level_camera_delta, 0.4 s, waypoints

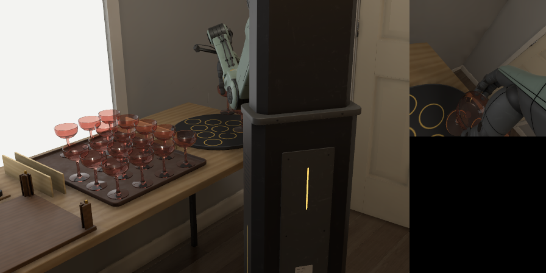R 76 561 2036, 0 100 0, 43 0 90, 75, tips 19 6 149, 31 100 150, 8 100 150, -14 52 68. Camera 1509, -1 35 94, 100 3 0

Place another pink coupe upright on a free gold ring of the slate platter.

R526516509501503500485t500513500i499493500m500493499r500500500
